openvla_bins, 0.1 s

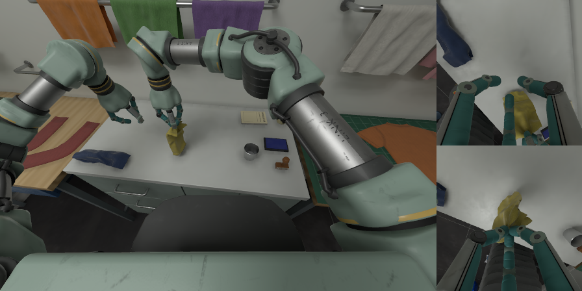R -164 -80 536, 0 62 79, 99 13 -10, 1, tips 0 -9 147, 6 5 147, -7 4 147. L -322 -107 560, 4 40 92, 1 -92 40, 34, tips 0 25 147, 22 -12 146, -22 -12 147. Base. Head 0 52. Camera 973, 0 -62 -79

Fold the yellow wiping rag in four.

135 131 132 128 128 128 18 128 128 128 128 128 128 128 128 128 128 128 128 128 128 128 62 128 128 128 128 128 128 128 128 128 128 128 128 128 128
